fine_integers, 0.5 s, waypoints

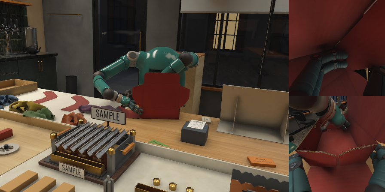R 497 -60 46, -18 91 -36, 98 19 0, 126, tips 0 -88 137, 12 90 135, -12 88 137. L 508 154 31, 35 75 -57, -60 64 47, 58, tips 0 90 135, 12 14 124, -12 17 124. Base. Camera 1936 220 530, -95 -18 -26, -19 98 4
49731,-5970,4602,-13069,-15854,-8881,12610,0,-8768,13682,1151,9015,13538,-1152,8815,13712,50780,15414,3078,-6035,22708,9464,5793,0,9045,13504,1151,1426,12411,-1151,1658,12357,0,0,0

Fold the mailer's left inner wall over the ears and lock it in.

49727,-5999,4510,-13048,-15876,-8852,12610,0,-8896,13569,1151,8859,13633,-1151,8615,13811,50903,14861,3463,-6051,22657,9478,6378,0,9593,13180,1152,1389,12590,-1151,1671,12359,10,-10,-1
